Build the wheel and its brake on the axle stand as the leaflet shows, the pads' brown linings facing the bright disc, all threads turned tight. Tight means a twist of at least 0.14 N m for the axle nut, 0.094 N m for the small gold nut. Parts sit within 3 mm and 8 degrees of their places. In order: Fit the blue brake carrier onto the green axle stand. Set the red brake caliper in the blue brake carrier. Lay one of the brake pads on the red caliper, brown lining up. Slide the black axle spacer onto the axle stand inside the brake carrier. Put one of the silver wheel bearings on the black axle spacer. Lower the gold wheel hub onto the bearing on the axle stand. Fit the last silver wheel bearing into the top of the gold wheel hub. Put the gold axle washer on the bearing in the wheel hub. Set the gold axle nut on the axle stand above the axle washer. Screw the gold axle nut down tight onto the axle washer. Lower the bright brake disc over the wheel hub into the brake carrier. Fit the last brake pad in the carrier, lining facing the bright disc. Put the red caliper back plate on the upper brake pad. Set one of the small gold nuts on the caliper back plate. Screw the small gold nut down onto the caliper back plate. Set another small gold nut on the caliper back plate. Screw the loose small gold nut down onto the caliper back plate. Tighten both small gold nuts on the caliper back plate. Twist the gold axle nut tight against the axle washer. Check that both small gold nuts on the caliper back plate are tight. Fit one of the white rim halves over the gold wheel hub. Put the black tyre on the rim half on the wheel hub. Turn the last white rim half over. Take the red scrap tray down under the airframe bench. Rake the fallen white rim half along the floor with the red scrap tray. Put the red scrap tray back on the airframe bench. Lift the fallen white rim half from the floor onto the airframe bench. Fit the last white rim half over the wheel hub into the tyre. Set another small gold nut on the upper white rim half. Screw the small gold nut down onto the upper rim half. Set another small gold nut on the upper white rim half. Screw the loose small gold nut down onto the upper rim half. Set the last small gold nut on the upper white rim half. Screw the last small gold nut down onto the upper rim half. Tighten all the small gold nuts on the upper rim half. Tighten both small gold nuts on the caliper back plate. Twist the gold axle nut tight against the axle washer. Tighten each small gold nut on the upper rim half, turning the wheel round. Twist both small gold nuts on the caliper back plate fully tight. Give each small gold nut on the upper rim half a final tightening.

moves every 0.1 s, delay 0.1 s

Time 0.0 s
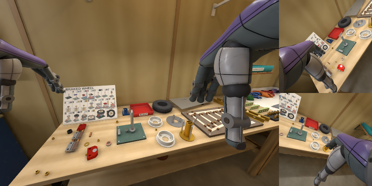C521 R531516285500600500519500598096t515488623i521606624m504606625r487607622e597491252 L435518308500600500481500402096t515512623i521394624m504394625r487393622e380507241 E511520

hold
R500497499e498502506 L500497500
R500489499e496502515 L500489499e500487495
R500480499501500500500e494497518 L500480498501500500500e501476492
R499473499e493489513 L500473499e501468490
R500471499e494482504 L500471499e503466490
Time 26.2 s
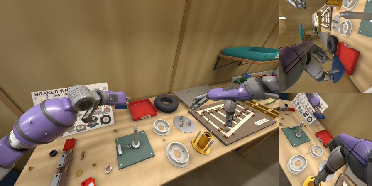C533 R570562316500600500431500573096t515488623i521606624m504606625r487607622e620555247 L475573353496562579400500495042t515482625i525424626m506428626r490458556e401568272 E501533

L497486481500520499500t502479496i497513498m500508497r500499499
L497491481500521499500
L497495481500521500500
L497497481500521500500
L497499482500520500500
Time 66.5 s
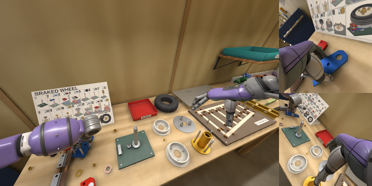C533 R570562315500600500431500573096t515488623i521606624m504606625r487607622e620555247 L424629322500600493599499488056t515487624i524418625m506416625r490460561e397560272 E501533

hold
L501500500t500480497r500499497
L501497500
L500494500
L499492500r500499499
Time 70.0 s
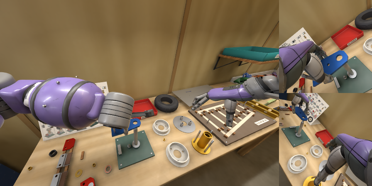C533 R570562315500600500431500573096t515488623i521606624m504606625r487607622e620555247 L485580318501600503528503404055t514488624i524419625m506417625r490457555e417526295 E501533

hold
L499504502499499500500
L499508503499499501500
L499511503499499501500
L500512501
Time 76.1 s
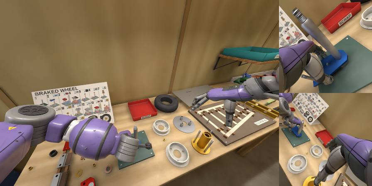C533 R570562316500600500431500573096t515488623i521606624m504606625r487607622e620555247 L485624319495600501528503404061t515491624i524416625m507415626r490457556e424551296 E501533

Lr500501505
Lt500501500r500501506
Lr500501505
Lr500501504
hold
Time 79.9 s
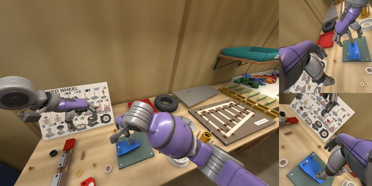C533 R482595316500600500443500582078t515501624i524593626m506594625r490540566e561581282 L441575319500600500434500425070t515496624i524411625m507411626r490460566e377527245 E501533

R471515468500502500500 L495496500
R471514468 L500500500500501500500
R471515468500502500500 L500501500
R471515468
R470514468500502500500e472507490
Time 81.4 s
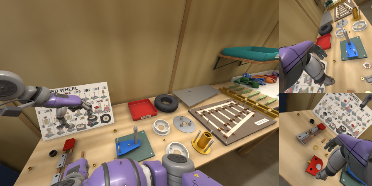C533 R447612279500600500449500586078t515501624i524593626m506594625r490540566e530585276 L437572319500600500427500431070t515496624i524411625m507411626r490460566e376527243 E501533

R502529499
R502536499
R501533499e509516483
R501526499e507515483
R500516499e504508490
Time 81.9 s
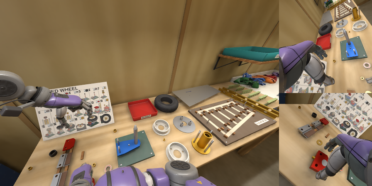C533 R448625279500600500450500587078t515501624i524593626m506594625r490540566e534590272 L437572319500600500427500431070t515496624i524411625m507411626r490460566e376527243 E501533

R500509500
hold
hold
hold
Rt500506500i500496500m501495500
hold
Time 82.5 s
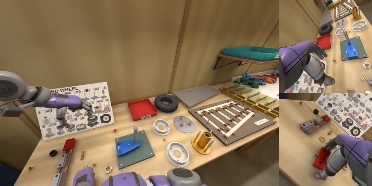C533 R448629278500600500450500587078t515501624i524593626m506594625r490540566e535593269 L437572319500600500427500431070t515496624i524411625m507411626r490460566e376527243 E501533

Rt500505500i500496500m500495500
Rt500505500i500496500m500495500
Rt500505500i500495500m500495500
Rt500505500i500495500m500495500
Rt499500500i500495500m500501500
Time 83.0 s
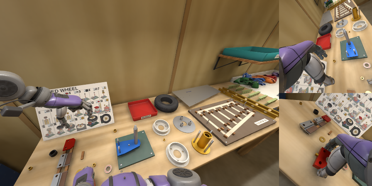C533 R448629279500600500450500587063t515509624i524587625m506586625r490540566e535593269 L437572319500600500427500431070t515496624i524411625m507411626r490460566e376527243 E501533

Rt500505500i500499500m500498500
Rt501514499i499496500m500494499r500501498
Rt502522497i499492499m500490498r500500497
Rt501522497i499490499m500489498r500500497
Rt501523497i499488499m499487498r500500497
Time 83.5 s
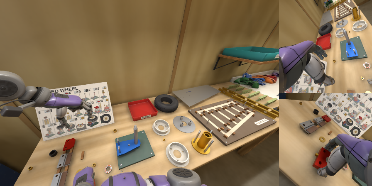C533 R448629278500600500450500587059t515511624i523585625m507585625r490541564e535593269 L437572319500600500427500431070t515496624i524411625m507411626r490460566e376527243 E501533

Rr500500497
Rr500500497
Rm500488498r500501497
R500495500
R500486500r500501498
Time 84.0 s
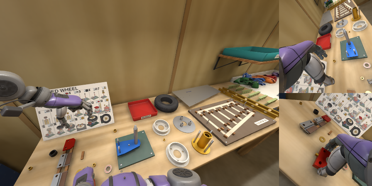C533 R448629279500600500450500587059t515511624i523585625m506585625r490541559e535593269 L437572319500600500427500431070t515496624i524411625m507411626r490460566e376527243 E501533

R502473503500501500500
R507461508500502500500r500501498
R512454516500503500500e501481523
R517453522500503500500e506468537
R522457528500504500500e514459542
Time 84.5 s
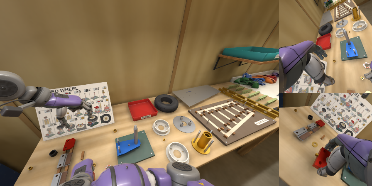C533 R451614282500600500452500588059t515511624i523585625m506585625r490542556e534588274 L438572319500600500427500431070t515496624i524411625m507411626r490460566e377527243 E501533

R527465534499505500500e523455540
R530476539499506500500e530462530
R533488542500507499500e535478517
R535496545500507499500e537489508
R536500546500507500500e537493503
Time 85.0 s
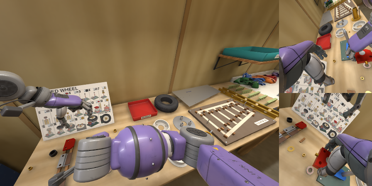C533 R465599300500600500461500592059t515511624i523585625m506585625r490542556e547570291 L437572319500600500427500431070t515496624i524411625m507411626r490460566e376527243 E501533

R530506538500506500500
R520515525501504500500
R510518512500502500500
hold
hold
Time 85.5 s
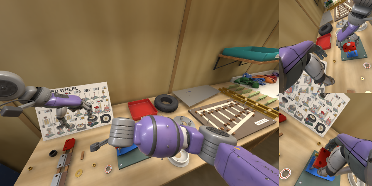C533 R478604316500600500469500595059t515511624i523585625m506585625r490542556e560570290 L437572319500600500427500431070t515496624i524411625m507411626r490460566e376527243 E501533

hold
R500500500
hold
R499504500500500498500
R499507500500500497500t500523497r500501500
R499508500
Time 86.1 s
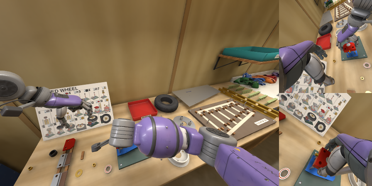C533 R478605316502600500469501595059t515511624i523585625m506585625r490542556e560570290 L437572319500600500427500431070t515496624i524411625m507411626r490460566e376527243 E501533

R500506500500500499500
hold
R500501500
hold
hold
R500510500
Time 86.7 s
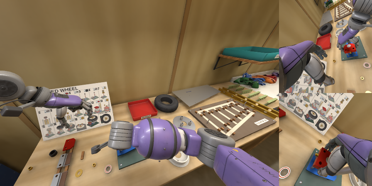C533 R478608316503600500469501595059t515511624i523584625m506585625r490543556e559571290 L438572319500600500427500431070t515496624i524411625m507411626r490460566e376527243 E501533

R500521500
R501527500e502509495
R501525501500501500500e501507495
R501519501
R500512500
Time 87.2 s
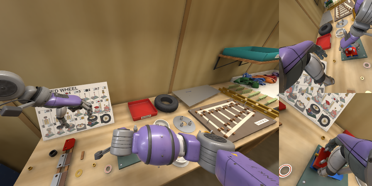C533 R478618316503600499470502595059t515511624i523584625m506585625r490543556e560574288 L438572319500600500427500431070t515496624i524411625m507411626r490460566e377527243 E501533

hold
hold
R500501500500500499500
hold
hold
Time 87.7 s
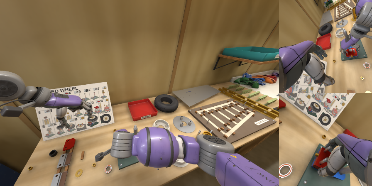C533 R478620316504600500470501595059t515511624i523584625m506584625r490543556e559576287 L437572319500600500427500431070t515496624i524411625m507411626r490460566e376527243 E501533

R501502500t501518498i500492500m500491499
Rt500506500i500497500m500497500
Rt500499500i500501500m500501500
Rt500499500i500501500m500501500
R500501500t500499500i500502500m500502500
R500500500t500498500i500502500m500502500
Rt500494500i500505500m500505500r500499501
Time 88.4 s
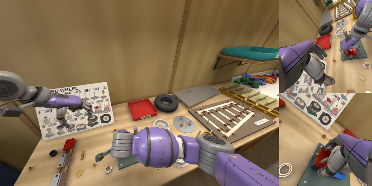C533 R478621316504600499470502595064t515508624i524587625m506587625r490543556e559576287 L437572319500600500427500431070t515496624i524411625m507411626r490460566e376527243 E501533

Rt500494500i500505500m500505500r500499505
Ri500503500m500503500r500497507
Rr500498507
Rr500499505
hold
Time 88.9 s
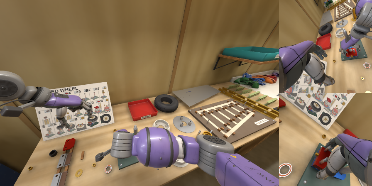C533 R478620316504600499470502595074t515502624i524591625m506591625r490540564e559576287 L437572319500600500427500431070t515496624i524411625m507411626r490460566e376527243 E501533

hold
R500490500r500500501 L506504500500507503500t500499500
R500478500 L512508499501514506500t500493500i500503500m499503499r500500499
R500467500 L516510499501517506500t500498500i500502500m500502500r499500500
R501458500e499482512 L518511498501518505500t500496500i500502500m500502500r499500500
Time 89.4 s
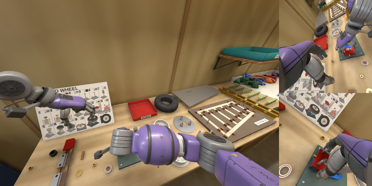C533 R478615316504600500470502595074t515502624i524591625m506591625r490540566e559574288 L440574319495600501419497441065t515492624i524413625m506412625r490460566e377526246 E501533

R507454500500499500500e504478513 L519512497501518503500t501489500i500506500m500506500r500500498
R515453500500498500500e511478510 L519513497502518502500t500497500i500501500m500502500r501500500e506496516
R524454500500497500500e521479507 L518516495502519499500t500503500
R531455499500495500500e528478504 L515519492502518497500
R536457499499495500500e533478502 L504528487501515494500
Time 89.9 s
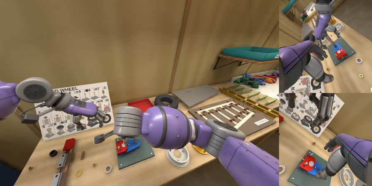C533 R485591316503600500466501594074t515502624i524591625m506591625r490540566e563564293 L450581317493600506405495470059t515489625i524415625m506415625r490460565e380525255 E501533

R537457500499495500500 L492533483501512492500
R540460500500495500500 L477535478500506492500
R542464499500494500500 L468531476500501494500
R547471499499493500500 L464528474499497497500
R551478500499493500500 L462526472498495499500
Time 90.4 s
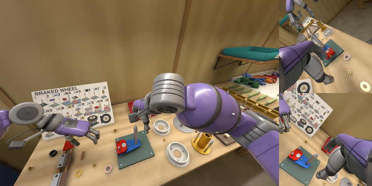C533 R506570315503600501457501590074t515502624i524591625m506591625r490540566e582554291 L441597307506600507402507483062t515491624i524415625m506415625r490460566e377532245 E501533

R554486500500493501500 L463522472497495501500
R555494499500493501500 L465518472497495502500
R556499500499493500500 L466516472497495503500
R556503500499492500500e545489448 L467515472497495503500
R556505500500492500500 L471512475497496503500e501502472
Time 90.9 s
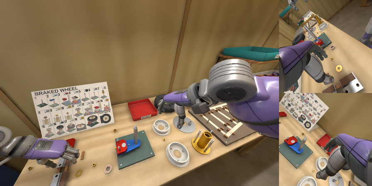C533 R534565315501600500445501584074t515502624i524591625m506591625r490540566e608550272 L423607292503600503404504473062t515491624i524415625m506415625r490460566e374533225 E501533

R557507500500492500500 L475510479497496503500e502503477
R556509500500493500500 L485506488
R555510500500493500500
R547510500500494500500
R539508500500495500500
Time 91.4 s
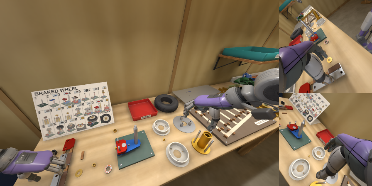C533 R562569315501600501435500576074t515502624i524591625m506591625r490540566e624541244 L414611285500600500405500469062t515491624i524415625m506415625r490460566e375534215 E501533

R522505500500497500500 L500500500
R507502500
hold
R500500500
hold
Le500505499
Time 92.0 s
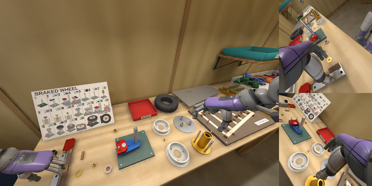C533 R570571315500600501432500573074t515502624i524591625m506591625r490540566e626536236 L414611285500600500405500469062t515491624i524415625m506415625r490460566e375534215 E501533

Re499502501 Le501511496
Le503516495
Le503516494
Le503517493
Re500497500 Le504519494
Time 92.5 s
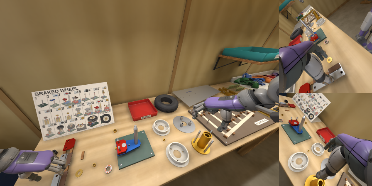C533 R570572315500600501432500573074t515502624i524591625m506591625r490540566e626537236 L414611285500600500405500469062t515491624i524415625m506415625r490460566e376540213 E501533

Le505521494
Le506522494
Le508527494
Le509528495
Le510528496
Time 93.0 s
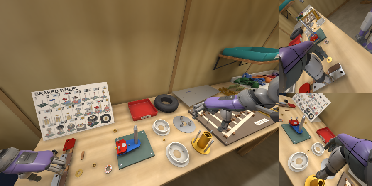C533 R570571315500600501432500573074t515502624i524591625m506591625r490540566e626537236 L414611285500600500405500469062t515491624i524415625m506415625r490460566e379551209 E501533

Le512530497
hold
hold
L500503500
L501515500e492482504
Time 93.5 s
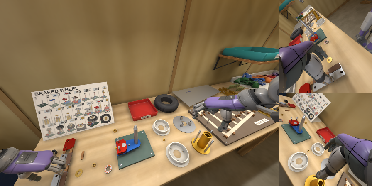C533 R570571315500600501432500573074t515502624i524591625m506591625r490540566e626536236 L414611285500600500405500469062t515491624i524415625m506415625r490460566e383561208 E501533

L501528499e482456513
L500535499e479444525
L500534500500500500500e485456533
L500526500e492473529
L500517500e496485520
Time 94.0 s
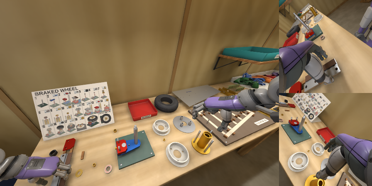C533 R570571315500600501432500573074t515502624i524591625m506591625r490540566e626537236 L414624285500600499405500469062t515491624i524415625m506415625r490460566e376543217 E501533

L500508500e499494510
Le500500503
hold
hold
Lt500497500i500503500m500503500
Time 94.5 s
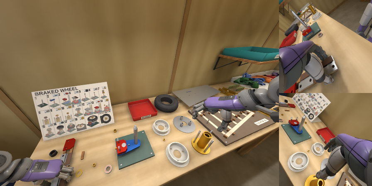C533 R570571315500600501432500573074t515502624i524591625m506591625r490540566e626537236 L414629285500600500405500469062t515491624i524415625m506415625r490460566e375539222 E501533

Lt500495500i500505500m500505500
Li500505500m500505500
Lt500496500i500505500m500505500
Lt500496500i500505500m500505500
Lt500496500i500505500m500505500
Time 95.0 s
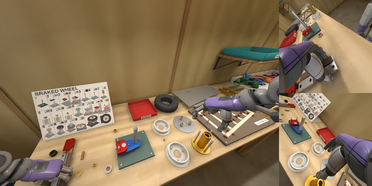C533 R570571315500600501432500573074t515502624i524591625m506591625r490540566e626537236 L414629285500600500405500469051t515486625i524421625m506421626r490460566e375539222 E501533

Lt500498500i500501500m500501500
Lt500490499i499503500m500504499r500500498
Lt501483498i499506499m500506498r500500497
Lt501482497i499508499m500508498
Lt501481497i500510499m499510498r500500497
Lr500500497
Lt501482497
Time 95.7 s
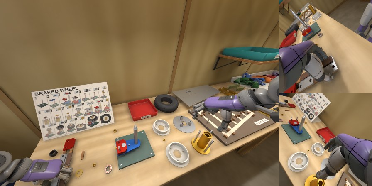C533 R570571315500600501432500573074t515502624i524591625m506591625r490540566e626537236 L414629285500600500405500469047t515485624i524422626m506423626r490460562e375539222 E501533

Li499510498r500500497
hold
L500499500r500499497
L500491500
L500481501499501501500e500498492
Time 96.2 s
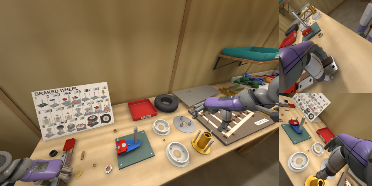C533 R570571315500600501432500573074t515502624i524591625m506591625r490540566e626537236 L414629285500600500405500469047t515485625i524423625m506423626r490459558e375539222 E501533

R500500500 L500470506499502504500i499509499r499499499e499493496
L500464512498504507500e498489506
L503467521497506511500e497488522
L509473529497508514500
L522478535498510514500
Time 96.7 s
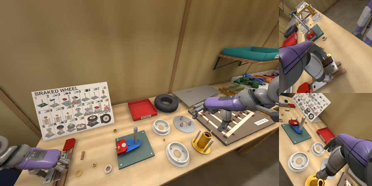C533 R570571315500600501432500573074t515502624i524591625m506591625r490540566e626537237 L414614289490599498404490474047t515485625i524423625m506423626r489458556e375536223 E501533

L533480537499509512500
L543485533500508509500
L548488528502506505500e515486555
L550491523503504501500e516488546
L551491520503502498500e518490542
